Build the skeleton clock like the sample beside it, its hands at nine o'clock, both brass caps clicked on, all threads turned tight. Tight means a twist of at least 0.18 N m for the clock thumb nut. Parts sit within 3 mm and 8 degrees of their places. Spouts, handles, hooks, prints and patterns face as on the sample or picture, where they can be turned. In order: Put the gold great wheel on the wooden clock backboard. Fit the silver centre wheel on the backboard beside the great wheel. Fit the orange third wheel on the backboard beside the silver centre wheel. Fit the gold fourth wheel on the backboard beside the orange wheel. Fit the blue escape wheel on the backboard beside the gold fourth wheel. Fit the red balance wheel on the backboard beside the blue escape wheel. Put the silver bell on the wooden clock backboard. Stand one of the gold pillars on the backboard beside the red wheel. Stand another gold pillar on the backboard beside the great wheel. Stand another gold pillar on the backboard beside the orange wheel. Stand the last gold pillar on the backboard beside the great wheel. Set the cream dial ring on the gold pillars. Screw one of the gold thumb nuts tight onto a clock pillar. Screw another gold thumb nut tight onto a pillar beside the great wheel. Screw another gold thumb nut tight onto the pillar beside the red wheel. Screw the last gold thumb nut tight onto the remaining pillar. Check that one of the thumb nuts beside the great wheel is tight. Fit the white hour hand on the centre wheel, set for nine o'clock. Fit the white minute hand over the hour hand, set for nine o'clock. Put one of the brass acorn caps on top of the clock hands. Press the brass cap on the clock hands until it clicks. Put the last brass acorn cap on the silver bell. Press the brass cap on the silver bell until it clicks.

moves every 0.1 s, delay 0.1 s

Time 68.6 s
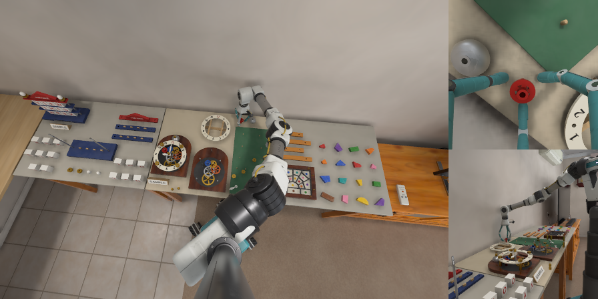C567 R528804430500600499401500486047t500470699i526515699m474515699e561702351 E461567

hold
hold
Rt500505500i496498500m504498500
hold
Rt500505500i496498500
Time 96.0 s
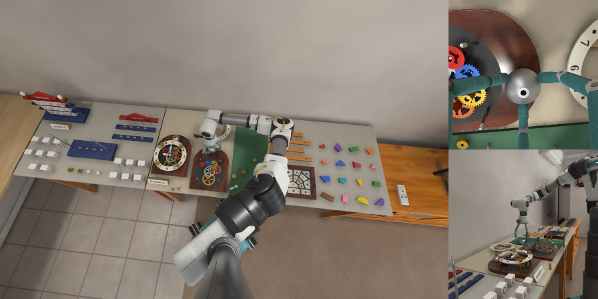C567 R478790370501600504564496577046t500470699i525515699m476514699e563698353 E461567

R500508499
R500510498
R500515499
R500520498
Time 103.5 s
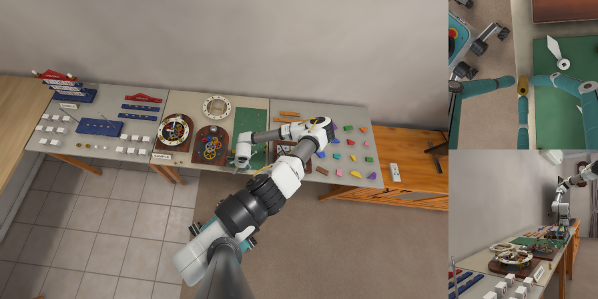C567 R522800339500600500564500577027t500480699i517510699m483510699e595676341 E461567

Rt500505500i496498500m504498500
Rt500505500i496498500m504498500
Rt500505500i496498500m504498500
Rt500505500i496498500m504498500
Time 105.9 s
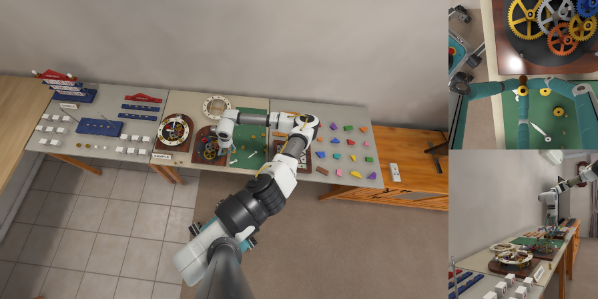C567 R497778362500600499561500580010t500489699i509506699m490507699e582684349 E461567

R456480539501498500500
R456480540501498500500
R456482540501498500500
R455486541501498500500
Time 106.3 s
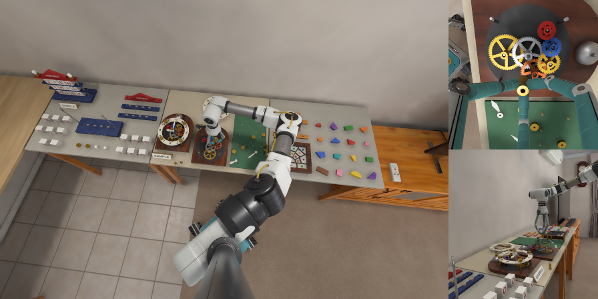C567 R479771379500600500558500581010t500489699i509506699m490507699e562690357 E461567

R456496540500498500500m513489494
R459505537501498500500
R470516526501498500500
R482520515
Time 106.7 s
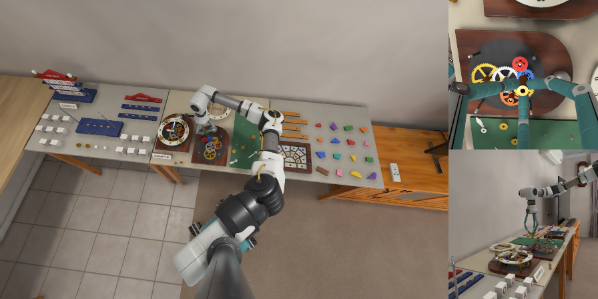C567 R466770392501600499556500583010t500489699i509506699m490506699e548692360 E461567

R493517505
R498510501i488490495
hold
hold
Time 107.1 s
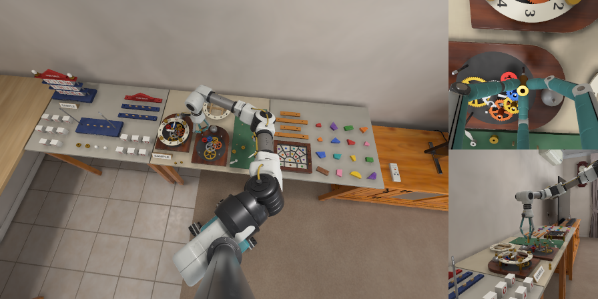C567 R461776397501600500556500583010t500489699i509506699m490506699e542695360 E461567

hold
hold
R500502499
R499505499
R499507499
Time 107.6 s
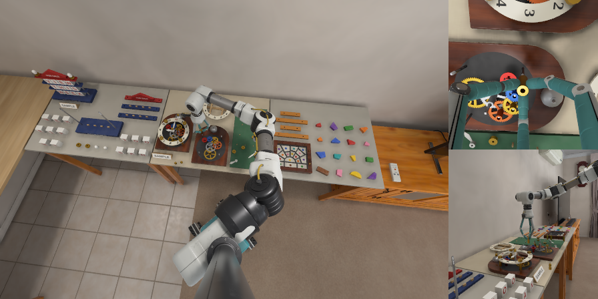C567 R461777397500600500556500583010t500489699i510505699m490506699e542695360 E461567

R499507499
R500508498500500499500
R500510498
R500516498
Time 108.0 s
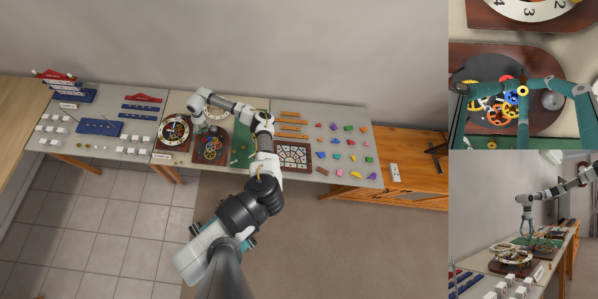C567 R461780397501600500556500583010t500489699i510505699m490506699e541696360 E461567

R500521499
R500526498
R500526499
R500521499
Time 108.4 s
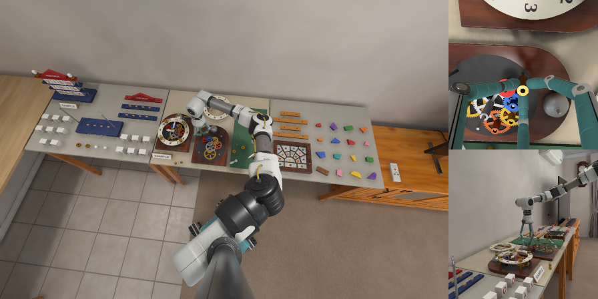C567 R461789397501600500556500583010t500489699i510505699m490506699e539700358 E461567

R500515498
R500509498
hold
hold
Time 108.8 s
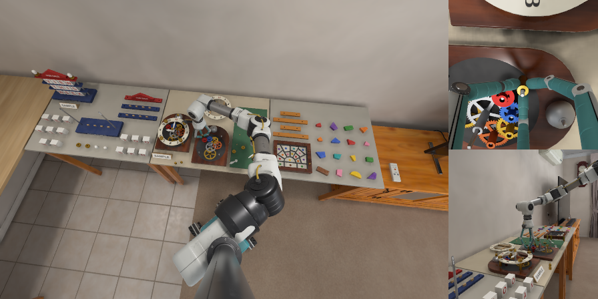C567 R461794397501600500556499583010t500489699i510505699m490506699e538701357 E461567

hold
R500497499t500506498i494495497m507494497
R500494499t500501500i499500500m500500501
R501484499t500499500i501501500m499501500
R504473497t500499500i501501500m499501500
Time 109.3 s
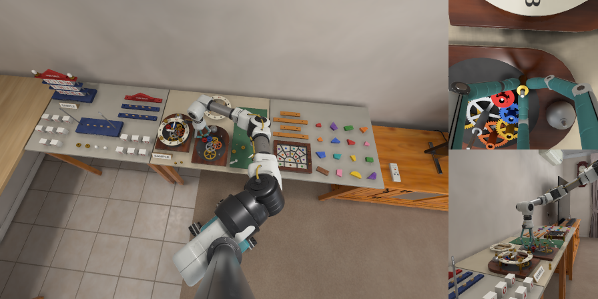C567 R461794397501600500556499583012t500488699i510506699m489507700e539701358 E461567

R520467493t500498500i502501500m499501499
R537468489t500498500i502501500m497501500
R553477486t500494500i506503500m494503500
R559486483
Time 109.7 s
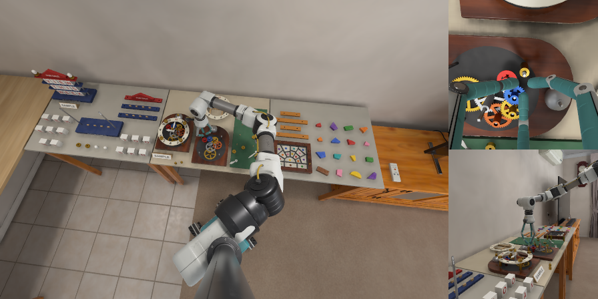C567 R470783395501600501556499583017t500485699i513508699m487508699e553695358 E461567

R562494482t500496500
R562498482
R562500482
R562500482499500500500
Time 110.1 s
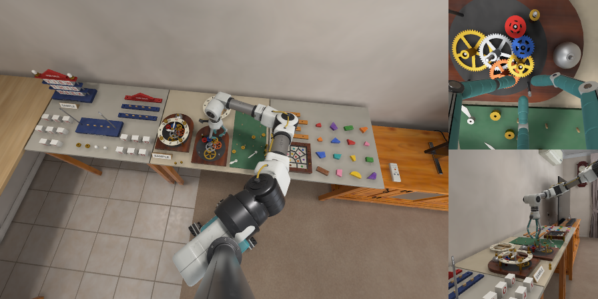C567 R492781389501600500556499583027t500480699i517510699m483510699e573687353 E461567

R562501482
R563501483
R563501483500500500500
R562500482
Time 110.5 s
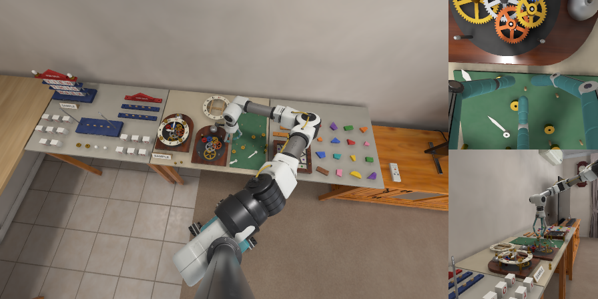C567 R514782383501600500556499583027t500480699i517510699m483510699e590675345 E461567

R562500482
R562500482
R562501483
R562502482
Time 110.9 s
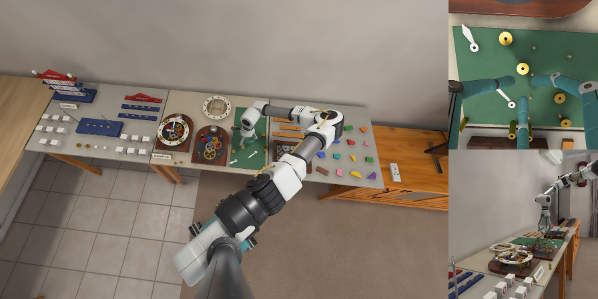C567 R537783377501600500556499583027t500480699i517510699m483510699e600658337 E461567

R562503483
R559504483
R550508486
R538510489500500501500
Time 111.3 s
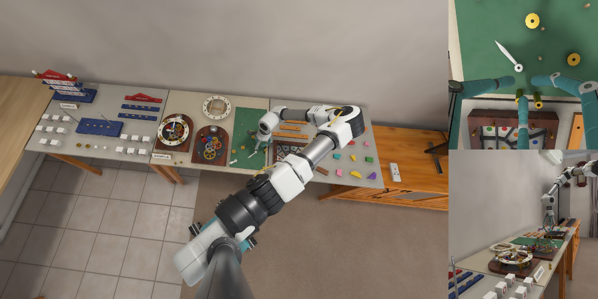C567 R558785372501600500556499583027t500480699i517510699m482510699e604644332 E461567

R522508493
R510503496500500500500
hold
hold
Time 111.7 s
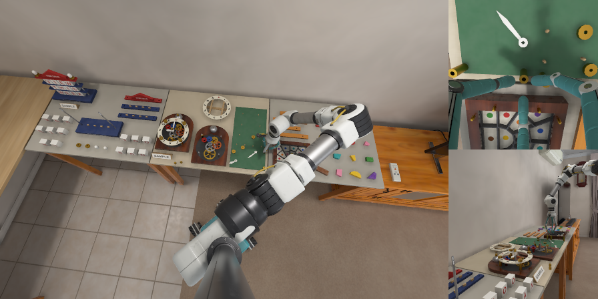C567 R566787370500600500556500583027t500480699i517510699m482510699e604643331 E461567

hold
hold
hold
R497499498
hold
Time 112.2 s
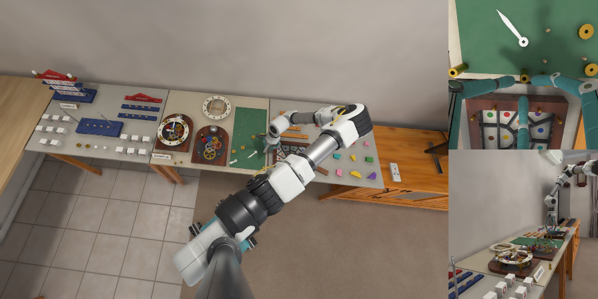C567 R566787370500600500556500583027t500480699i517510699m482510699e604643331 E461567

hold
hold
R499507499
R500515500
R500521500
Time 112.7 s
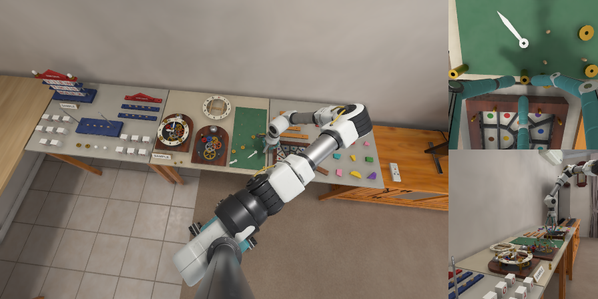C567 R566789370500600500555500583027t500480699i517510699m482510699e604645332 E461567

R500522501
R499518500
R499512499
R499506498
